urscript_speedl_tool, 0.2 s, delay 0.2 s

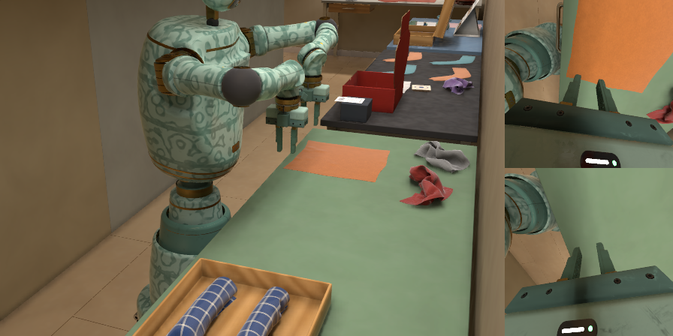R 95 563 1538, 0 100 1, 94 0 -35, 29. L 186 561 1788, 0 100 0, 93 0 -37, 30. Base. Camera 1512, 0 38 93, 100 0 0

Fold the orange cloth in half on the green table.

speedl(in_tool([0.000, 0.000, 0.000, 0.00, 0.00, 0.00]), a=5) # right
rq_move(188) # right
speedl(in_tool([0.002, 0.000, 0.000, 0.00, 0.00, 0.00]), a=5) # left
rq_move(186) # left
set_base([0.004, 0.253, 0.00])
